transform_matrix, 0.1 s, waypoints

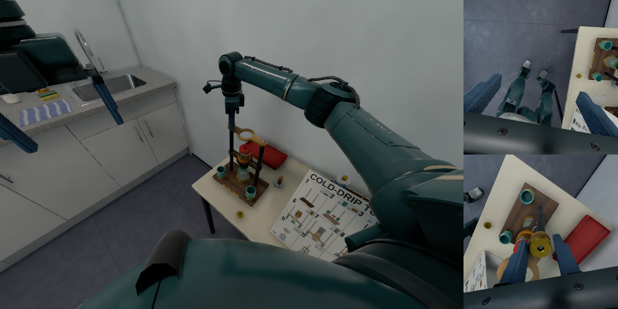R 604 -190 318, 0 0 -100, 97 -26 0, 36. L 389 152 514, 0 0 -100, 33 -94 0, 110. Base. Head -18 45. Camera 107 -26 665, 67 -22 -71, -32 -95 0
right matrix: 0.260 0.966 0.001 0.604 0.966 -0.260 -0.001 -0.190 -0.001 0.001 -1.000 0.318; gripper: 0.036
left matrix: 0.942 0.334 0.003 0.389 0.334 -0.942 -0.003 0.152 0.002 0.004 -1.000 0.514; gripper: 0.110
base: 0.000 0.000 0.000
head: -0.321 0.784

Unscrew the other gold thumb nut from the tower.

right matrix: 0.819 0.573 0.000 0.604 0.573 -0.819 -0.001 -0.190 -0.001 0.001 -1.000 0.317
left matrix: 0.944 0.331 0.003 0.389 0.331 -0.944 -0.003 0.152 0.001 0.004 -1.000 0.514
head: -0.337 0.772
